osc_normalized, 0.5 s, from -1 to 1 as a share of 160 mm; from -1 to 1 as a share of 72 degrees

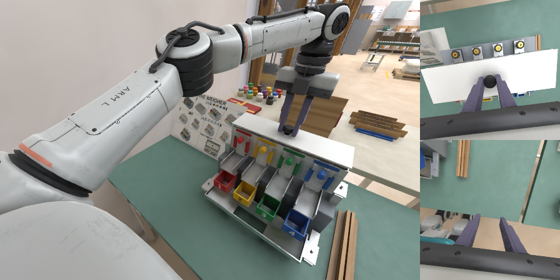R 320 -334 1093, 0 0 -100, 0 -100 0, 49. L 603 115 1109, 0 0 -100, -2 -100 0, 29. Base. Head 38 37. Camera 139 53 1376, 63 49 -60, 61 -79 0

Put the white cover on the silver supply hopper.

[0.000, 0.000, 0.000, 0.000, 0.000, 0.000, 0.23, 0.005, 0.002, -0.050, 0.000, 0.000, 0.000, 0.64, 0.000, 0.000, 0.000, 0.000, 0.000]
